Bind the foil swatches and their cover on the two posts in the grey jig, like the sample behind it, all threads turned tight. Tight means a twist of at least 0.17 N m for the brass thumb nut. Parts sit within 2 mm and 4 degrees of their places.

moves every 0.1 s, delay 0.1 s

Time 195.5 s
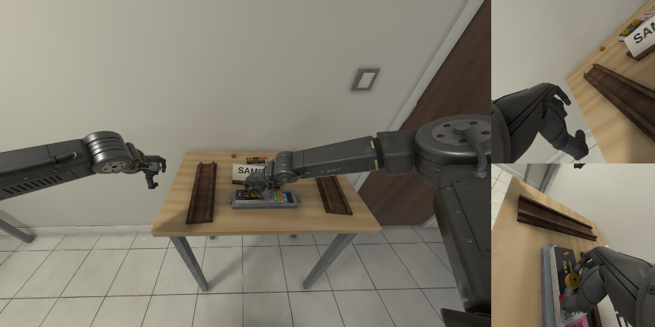C539 R507618348501600500422500563016t514519591i514560592m505536562r492533555l482533550e584539303 L431594344500600500503500400033t513492591i513430593m506463562r491466556l482468549e379542265

Ri501495500
Rt500500499i500499499
Rt500502498i500497498m500500498r500501498l500500499
Rt500505498i501495497m500500497r500500497l501500498
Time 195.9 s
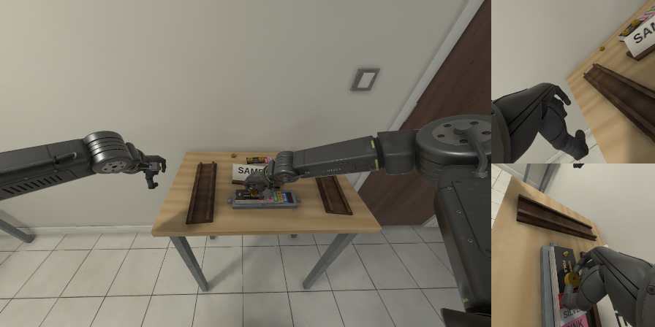C539 R507618349501600500422500563012t514522590i514556591m505536562r492534555l482533550e584539303 L431594344500600500503500400033t513492591i513430593m506463562r491466556l482468549e380542265

R501500498499513500500t500505498e503511501
R501500498499531500500t500507498i501494498m500500497r500500498l501500498
R500499498500549500500m500500497r500500498l500500498
R500499500502561500500r500500498
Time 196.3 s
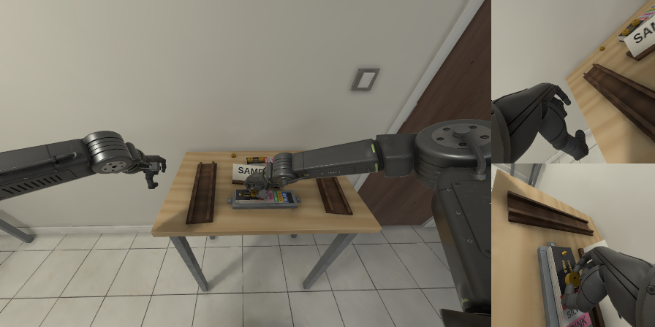C539 R508618348502600498439502579011t514523590i515556591m506536558r492534552l483533547e585542304 L431594344500600500503500400033t513492591i513430593m506463562r491466556l482468549e379542265

R500499500502567501500i501493498m500500497r500500498l500500498
R500499500503570501500r500500498e455501516
R499499499502570500500e440482514
R500499499502570499500t502506498m500500498r500501498l500501498e426472511
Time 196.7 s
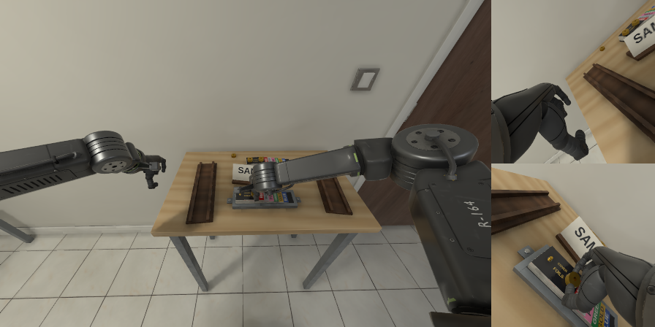C539 R507618348500600498497502600011t513523590i515555591m506536555r492533550l482533545e578544307 L431594344500600500503500400033t513492591i513430593m506463562r491466556l482468549e379542265

R500499499501570498500e419468505
R501499499501570498500e416469498
R501499499501570499500m500501499r499501499l500501499e421479494
R501499499501570499500e424487490
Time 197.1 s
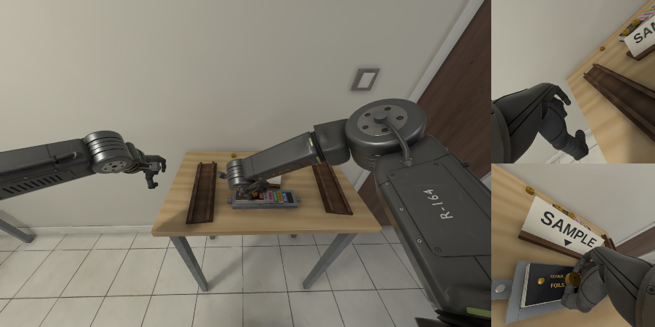C539 R508618349500600499572501570011t514523590i515555591m506537553r492534548l482534544e550533309 L431594344500600500503500400033t513492591i513430593m506463562r491466556l482468549e380542265

R500498499501559499500e437494489
R500498499501540499500
Rr500501499
R500498499501508500500
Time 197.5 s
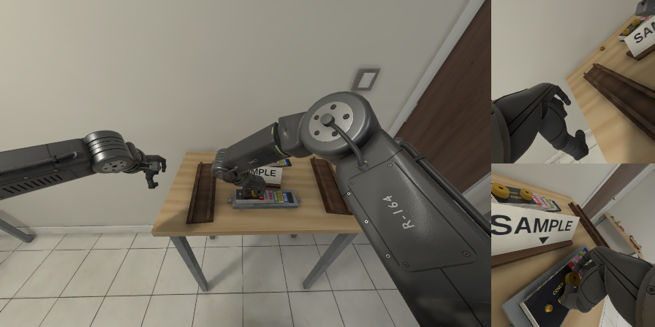C539 R508618348501600499597500525011t514523590i515555591m506537553r491535547l482535543e535531306 L431594344500600500503500400033t513492591i513430593m506463562r491466556l482468549e380542265

hold
hold
hold
R501499499500498500500t500503499i500497499
R501499499500493500500t500499500i500499500e505500501
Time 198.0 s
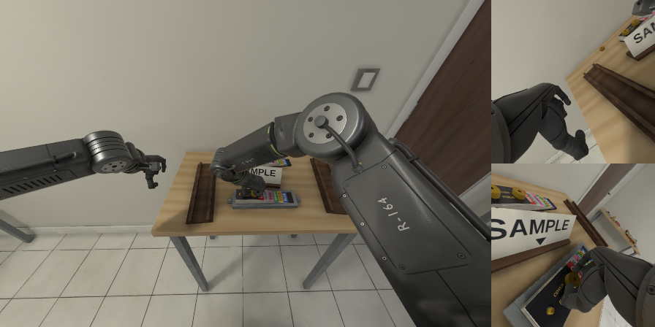C539 R508618348500600500597500523011t514523590i515555592m506537553r491536547l482535543e535531306 L431594344500600500503500400033t513492591i513430593m506463562r491466556l482468549e380542265

R501499499500476500500i500501500e521501505
R501499499500458500500t500498500i500502500e537500507
R501499499500443501500t500497500i500502499
R500499499500436501500t499497501i500503500e550493502
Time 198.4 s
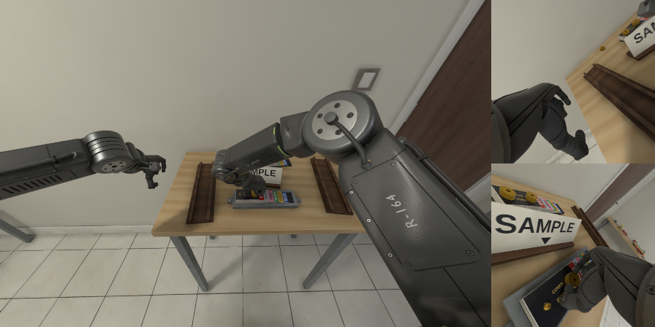C539 R508618348501600499588499548014t515521591i515557592m506537553r491536547l482535543e543531307 L431594344500600500503500400033t513492591i513430593m506463562r491466556l482468549e380542265

R500499498500432501500t499497500i500502500e562504503
R500499498500431501500e571515502
R500499498500431501500t500500499i500501500m500499504r500498502l500499502
R501499499500432501500m500499506r500498505l500499504e568518494
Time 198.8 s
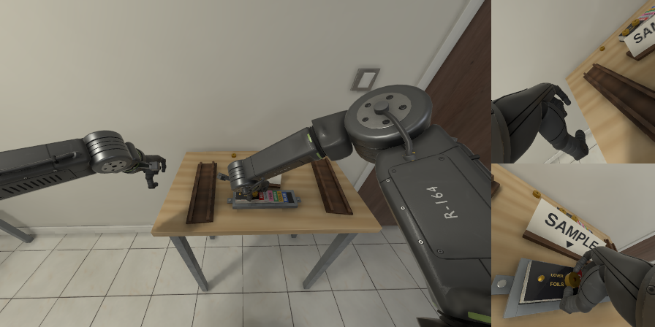C539 R508618349501600499535501594018t514518591i515559592m506537553r491536547l482535543e562532308 L431594344500600500503500400033t513492591i513430593m506463562r491466556l482468549e380542265

R501499498500432501500i499501500m500499506r500498505e562516490
R501499498501432501500m500500505r500500503e555519489
R502499499501434501500m500500504r500500502l500500501e545517489
R502500499500438501500r500500502l500500501e530509491
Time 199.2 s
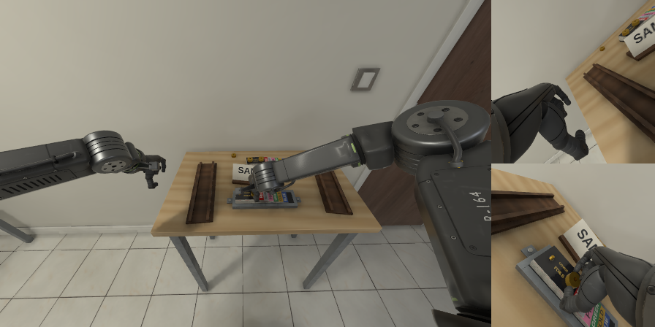C539 R507618348501600499464502593017t514519590i514560592m506536560r492534552l482534547e579537305 L431594344500600500503500400033t513492591i513430593m506463562r491466556l482468549e379542265

R502499500501451502500
R501498501r500500502l501500501
Rl501500501
R500498501501495501500l500500501
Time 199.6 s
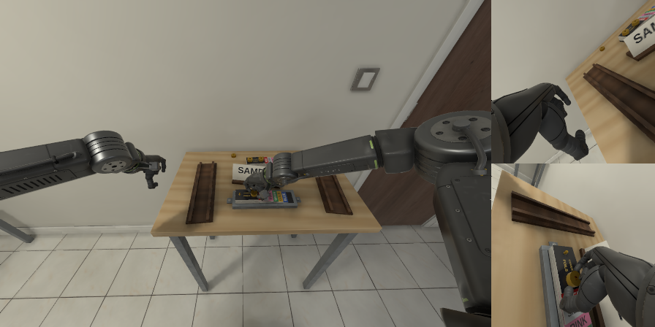C539 R507618348501600500424501565017t514519590i514561592m506536562r492533554l482533548e583537303 L431594344500600500503500400033t513492591i513430593m506463562r491466556l482468549e379542265

Rr500500501l500500501
Rl500500501
hold
Ri500499500l501499501
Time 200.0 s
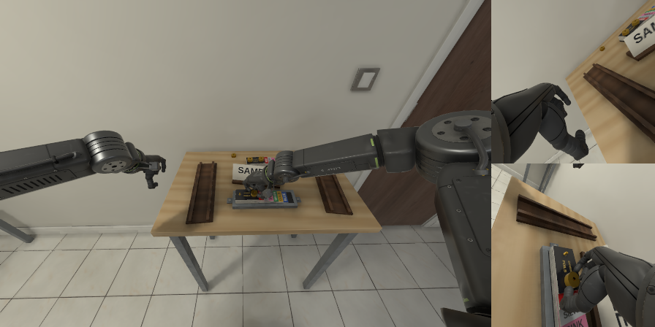C539 R507618349501600500423500563017t514519590i514561592m506536562r492533555l482533549e583537303 L431594344500600500503500400033t513492591i513430593m506463562r491466556l482468549e379542265

Rt501505500i501495500
R500500499
R500501499i501495500
Rt500498500i500499500
Rt500501499i500498498m500500499r500500499l500500499
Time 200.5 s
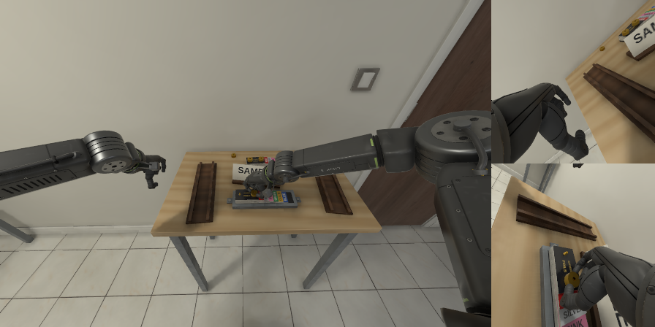C539 R507618349500600500423500563013t514521590i515556592m506536562r492533555l482532550e583537303 L431594344500600500503500400033t513492591i513430593m506463562r491466556l482468549e379542265

Rt500504499i501495498m500500497r500500498l500500498
R501500498499511500500t500506498i501495498r500500497e502507501
R501500498500529500500m500500497l501500498
R500500499500547500500t501507498i501494498m500500497r500500498l501501498
R500499500501559500500i501493498r500500498
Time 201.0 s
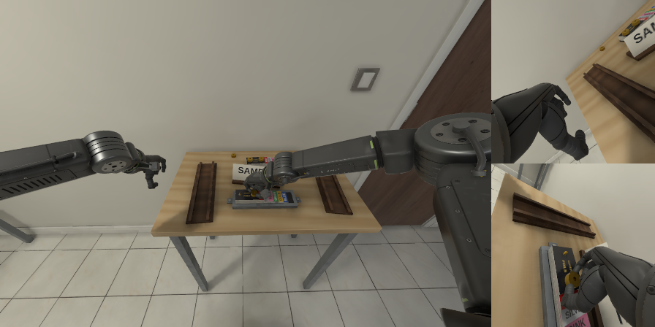C539 R507618348501600499433502574011t514523590i515556591m506536559r492533553l483533548e583540304 L431594344500600500503500400033t513492591i513430593m506463562r491466556l482468549e379542265

R500499500502565500500m500500497r500500498l500500498
R500499500503568500500r500500498l500500498e460506515
R500499500502569500500e445490514
R500499500502569500500m500500498r500500498l500500498e431478511
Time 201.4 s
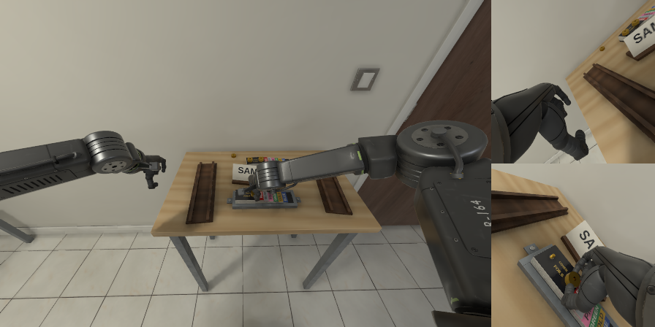C539 R507618349501600498494502600011t514523590i515555591m506536556r492533550l482533545e574542308 L431594344500600500503500400033t513492591i513430593m506463562r491466556l482468549e379542265

R500500500502569499500e422470505
R500500499501569498500e418471499
R500499499501570498500m500501499r500501499l500501499e423481495
R501499499501570499500e427491493
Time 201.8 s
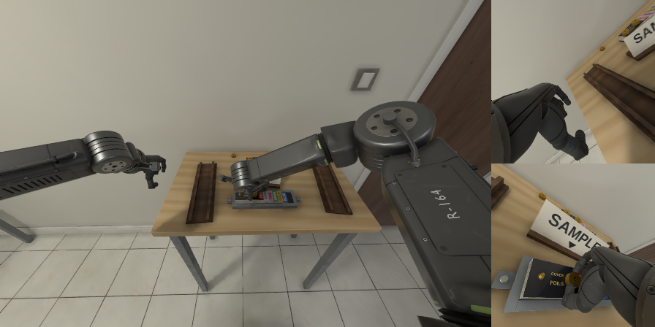C539 R508618349500600499561501579011t513523590i515555591m506536554r492533549l482533544e551533309 L431594344500600500503500400033t513492591i513430593m506463562r491466556l482468549e380542266

R500499499502560499500e438496491
R500499499501541500500
R500499499501522500500m500501499r500501499l500501500
R500499499
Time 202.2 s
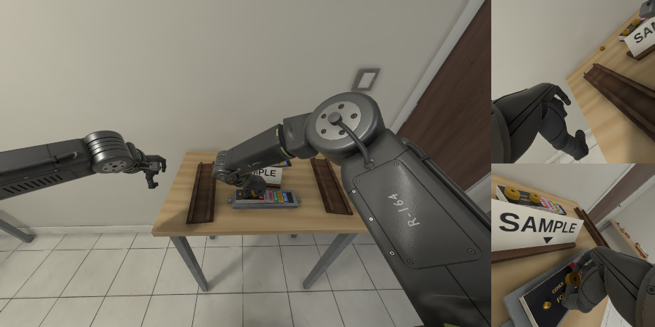C539 R508618349500600500595500531011t513523590i515555591m506537553r492534548l482534543e537532306 L431594344500600500503500400033t513492591i513430593m506463562r491466556l482468549e380542265

hold
hold
Rt504506498r499501499
R500499499500499500500t502503499i500496499r500501500
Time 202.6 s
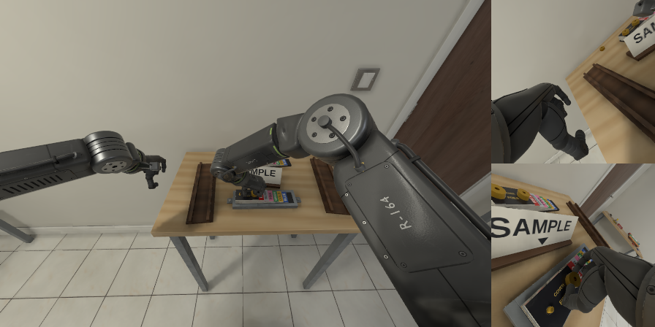C539 R507618349500600500596500527011t513523590i515556592m506538552r492535547l482535543e536532306 L431594344500600500503500400033t513492591i513430593m506463562r491466556l482468549e380542265

R500499499500497500500t500501500i500499500r500499500
R501500499500488500500t500499500i500501500r500499500e509501502
R501500499500470500500t500498500i500501500e526499504
R501500499500452500500t500497501i500502500
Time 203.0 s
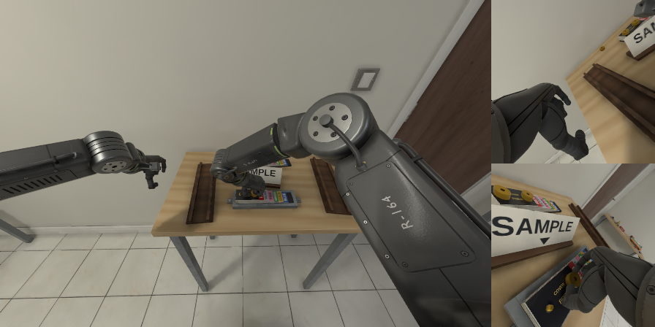C539 R508618349501600500593499537013t513522590i515557592m506538552r492535547l482535543e538532307 L431594344500600500503500400033t513492591i513430593m506463562r491466556l482468549e380542265

R501499499500440501500t500496501i500503500e545491502
R500499498500435501500t499497500e556499503
R500499498500434501500e565508503
R500499498500433501500t500500499m500499503r500500503l500500501e570516501
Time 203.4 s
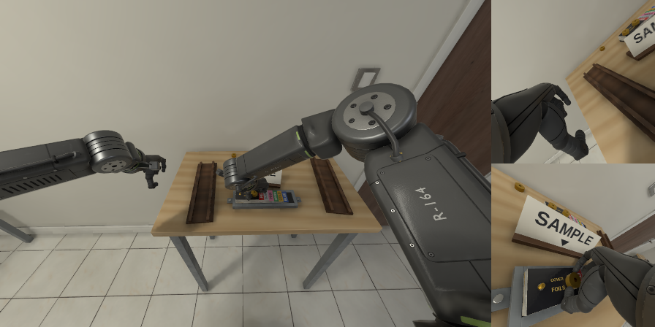C539 R508618349501600500559500581018t512519591i515560592m506538552r492535547l482535543e549529307 L431594344500600500503500400033t513492591i513430593m506463562r491466556l482468549e380542265

R501499499500433501500t501500500i499500500m500498506l500500503e566517497
R501499498500433500500m500499507r500499506l500499503e565518493
R501499498500433501500t501500500m500499506l501498505e559519490
R502499498501434501500t501500500m500500504r500500503l501498503e550518489
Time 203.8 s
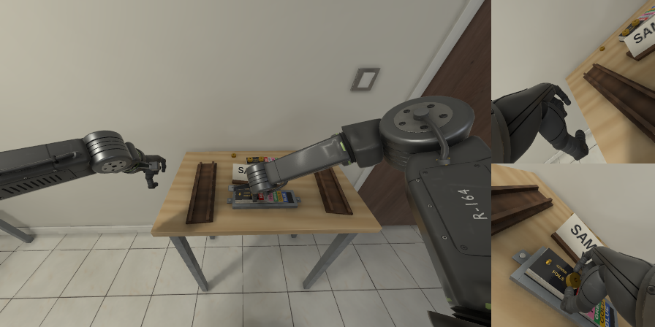C539 R507618349501600499491501600017t513518591i514560592m506536559r492534552l482534546e569534307 L431594344500600500503500400033t513492591i513430593m506463562r491466556l482468549e380542265

R502499499500436501500m500500503r500500502e538515490
R502499500501443501500l500500502
R502499501501460502500i500500499r500500502
R501498502501477502500r500500501
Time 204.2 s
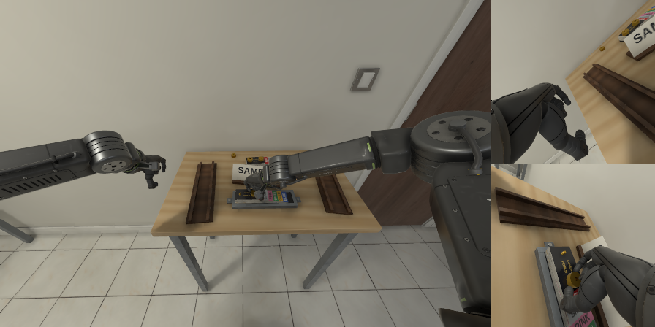C539 R507618348502600499428502570017t514518590i514560592m506536562r492534555l482533550e582538304 L431594344500600500503500400033t513492591i513430593m506463562r491466556l482468549e379542265

R500498501
hold
hold
hold
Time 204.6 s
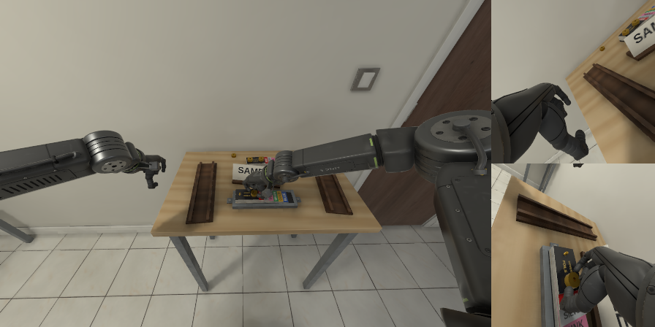C539 R507618349501600500422501563017t514518590i514560591m506536562r492534555l482533550e583537303 L431594344500600500503500400033t513492591i513430593m506463562r491466556l482468549e380542265

hold
R501500499t501503500i500497501
R502500500t501505500i500496501
Ri501495500
Rt500502500i501495500
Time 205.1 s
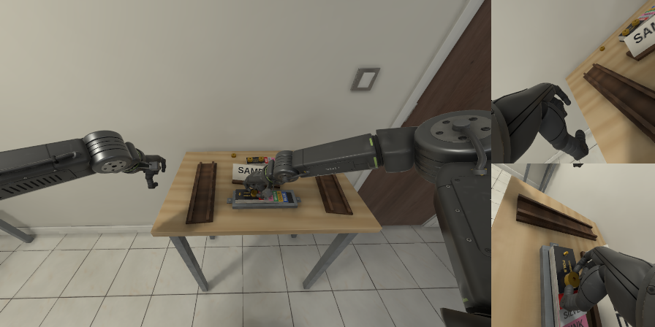C539 R507618349501600500423501563013t514521591i514557592m506536562r492534555l482533550e583537303 L431594344500600500503500400033t513492591i513430593m506463562r491466556l482468549e380542265

Rt499498500
Rt499501499i500497499
Rt500506498i501494497m500500497r500500498l500500498
Rt501510496i501492495l501500498
Rr500500497
Rt501510497i501490496m500500497l501500498
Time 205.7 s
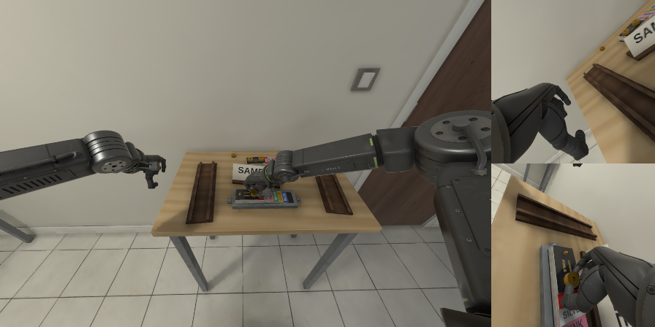C539 R508618349501600500423501563011t514522590i515555591m506537560r492534554l482533548e583537303 L431594344500600500503500400033t513492591i513430593m506463562r491466556l482468549e380542265

Ri502490496r500500498
Rm500500497r500500498l500500498
Rt501512495i502488494m500500497r500500498l500500498
Rt502518491i503483490r500500498
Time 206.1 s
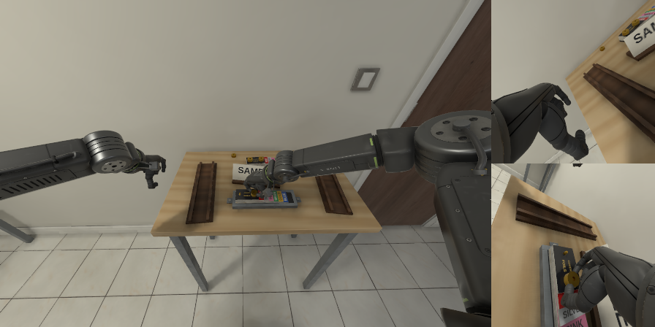C539 R508618349501600500423501563011t514522591i515555592m506537557r492533551l483533546e583537303 L431594344500600500503500400033t513492591i513430593m506463562r491466556l482468549e380542265

Rt503519491i504481489m500500498r500500498l500500498
Rt503520490m500501498r500501498
Rl500501498
Rr500501499
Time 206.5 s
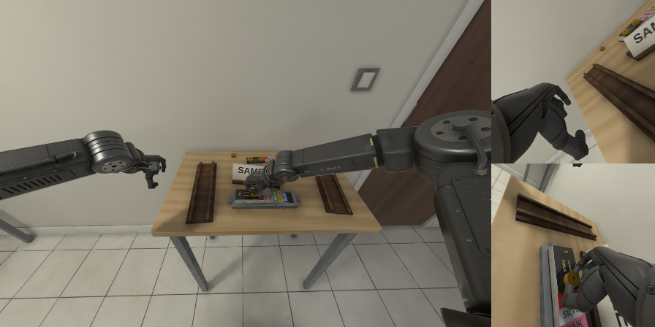C539 R508618349501600500423501563011t514523591i514555592m506538553r492534548l482534543e583537303 L431594344500600500503500400033t513492591i513430593m506463562r491466556l482468549e380542265

hold
hold
Rm500500499r499501499l501498502
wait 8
R500499499500503500500
R500499499500509500500
R500499499500514500500
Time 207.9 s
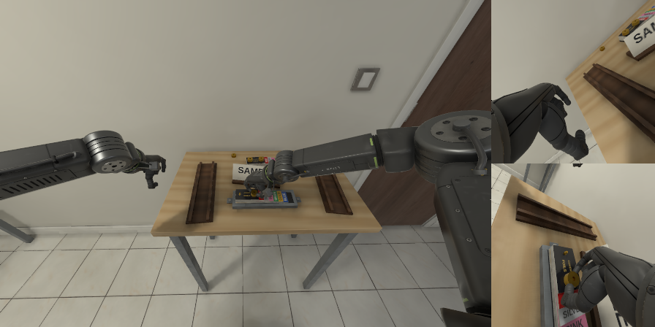C539 R508618349501600500423501564011t514523591i514555592m506538552r491535548l483532545e583537303 L431594344500600500503500400033t513492591i513430593m506463562r491466556l482468549e380542265

R501500499501518501500
R501499499501519501500
R501499499501519501500
R501499500500519500500
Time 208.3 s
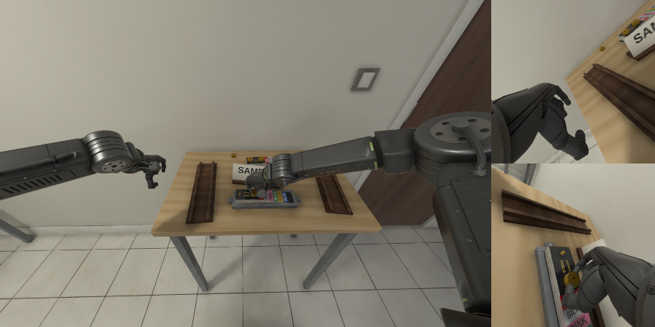C539 R508618349500600500436500577011t513523591i514555592m506538552r491535548l483532545e583539304 L431594344500600500503500400033t513492591i513430593m506463562r491466556l482468549e380542265

R501499500500519500500
R500499500500520500500
R500499499500520500500
R500499499500520500500
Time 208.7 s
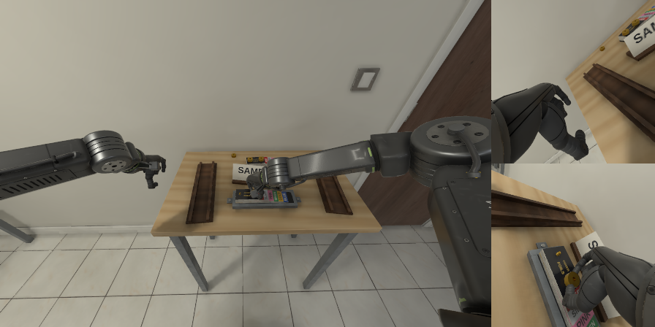C539 R508618349500600500453500588011t512523591i514555592m506538552r491535548l483532545e582540305 L431594344500600500503500400033t513492591i513430593m506463562r491466556l482468549e380542265

R500500499500519500500
R500500499501519500500
R501500500501519500500
R501500500500519500500
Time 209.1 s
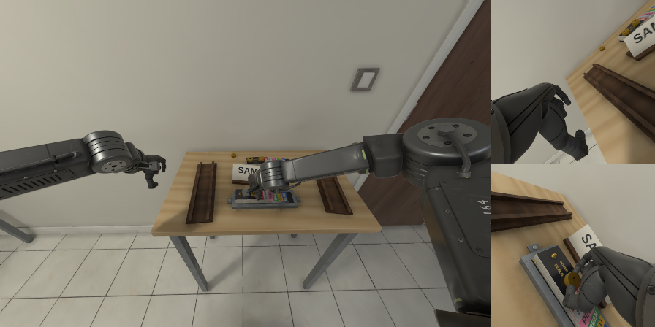C539 R507618349500600500469500595011t512523591i514555592m506538552r491535548l483532545e580541306 L431594344500600500503500400033t513492591i513430593m506463562r491466556l482468549e380542265

R501499500500520500500
R501499500500520500500
R500500500500520500500
R500500500500517500500
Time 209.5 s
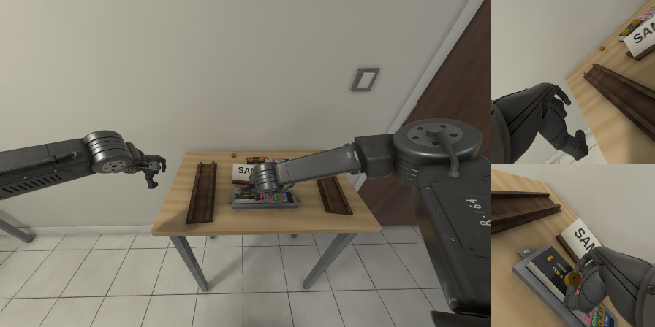C539 R508618349500600500491500600011t511523591i514555592m506538552r491535548l483532545e576542307 L431594344500600500503500400033t513492591i513430593m506463562r491466556l482468549e380542265

R501500500500514500500
R501500500500511500500
R501500500500509500500
R501500500500507500500
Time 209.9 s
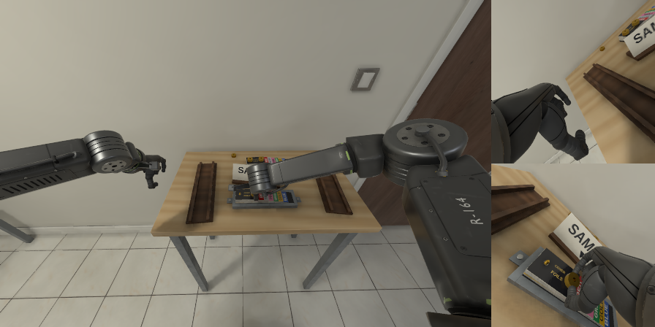C539 R508618349500600500506500600011t509523591i514554592m506538552r491535548l483532545e574543308 L431594344500600500503500400033t513492591i513430593m506463562r491466556l482468549e380542265

R500500500500507500500
R500500500500509500500e490496502
R500500500500512500500e484490502
R500500500500516500500e479485502
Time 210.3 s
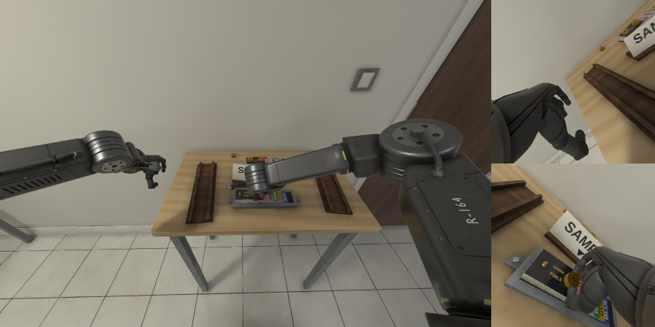C539 R508618349500600500512500599010t509523591i515554592m506538552r491535548l483532545e572543309 L431594344500600500503500400033t513492591i513430593m506463562r491466556l482468549e379542266

R500500500500518499500e474484502
R500500500500517499500e474487502
R500500500500514499500
R500500499500511500500e485491500
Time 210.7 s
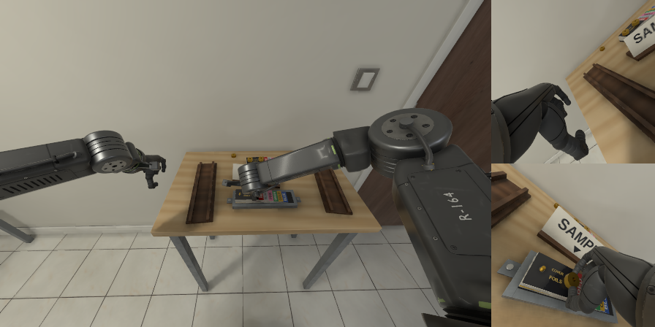C539 R508618349500600500530500595010t507523591i515554592m506538552r491535548l483532545e565537309 L431594344500600500503500400033t513492591i513430593m506463562r491466556l482468549e380542266

R500500500500509500500
R500500499500507500500e487493500
R500500499499507500500
R500500499499507500500
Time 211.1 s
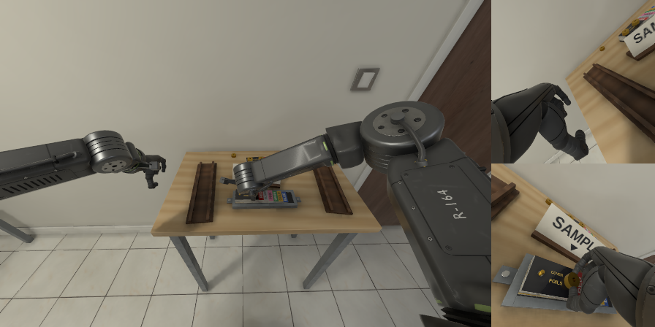C539 R508618349500600501539499592010t507523591i515554592m506538552r491535548l483532545e561535309 L431594344500600500503500400033t513492591i513430593m506463562r491466556l482468549e379542265

R500500500499507500500
R500500499500507500500
R500500499500507500500
R500500499500507500500
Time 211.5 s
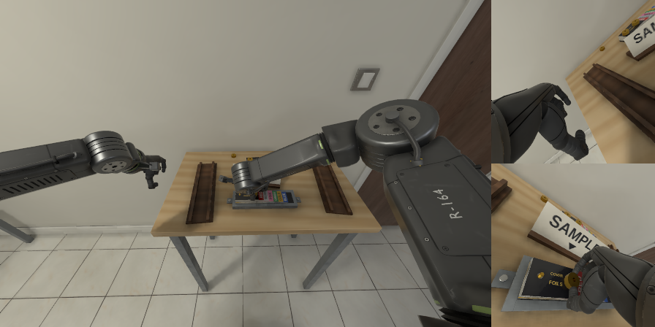C539 R508618349500600500544500590010t506523591i515554592m506538552r491535548l483532545e560535309 L431594344500600500503500400033t513492591i513430593m506463562r491466556l482468549e379542265

R500500499500507500500
R500500499499507500500
R500500499499507500500
R500500499499507500500
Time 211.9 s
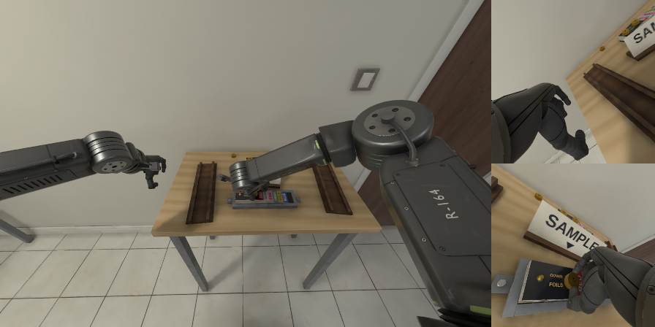C539 R508618349500600500551500586010t506523591i515554592m506538552r491535548l483532545e558536309 L431594344500600500503500400033t513492591i513430593m506463562r491466556l482468549e379542265

R500500499500507500500e491499500
R500500499500507500500
R500500499500507500500e489495499
R500500499499509500500e486495499
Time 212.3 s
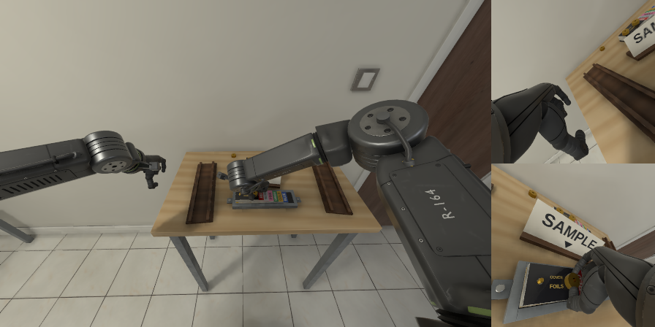C539 R508618349500600500556500583010t506523591i515554592m506538552r491535548l483532545e557535309 L431594344500600500503500400033t513492591i513430593m506463562r491466556l482468549e380542265

R501500499499513500500e481492498
R501500499499514500500
R501500499500513500500e482494498
R501500499500511500500
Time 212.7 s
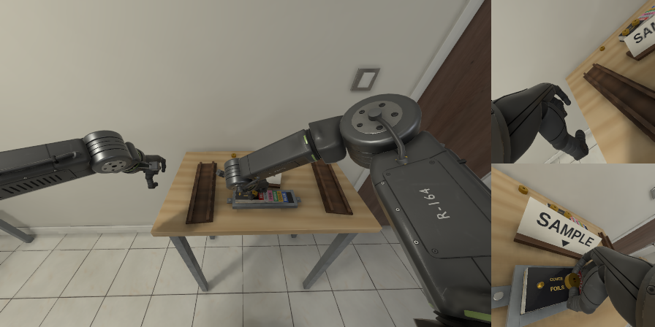C539 R508618349500600500566500576010t506523591i515554592m506538552r491535548l483532545e552533308 L431594344500600500503500400033t513492591i513430593m506463562r491466556l482468549e380542265

R501500499500509500500
R501500499500508500500
R501500499500507500500
R501500499500507500500e492501500
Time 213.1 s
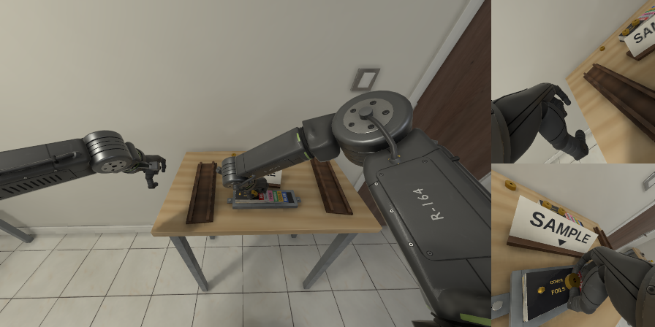C539 R508618349500600500572500570010t505523591i515554592m506538552r491535548l483532545e549532308 L431594344500600500503500400033t513492591i513430593m506463562r491466556l482468549e380542265

R501500499500508500500
R501500499500508500500
R501500498500508500500e490499499
R501499499500499500500e500501500
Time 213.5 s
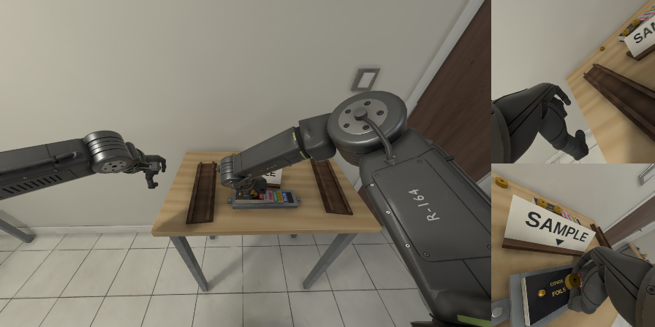C539 R508618349501600500576499565010t505523591i515554592m506538552r491535548l483532545e548532308 L431594344500600500503500400033t513492591i513430593m506463562r491466556l482468549e380542265

hold
hold
hold
hold
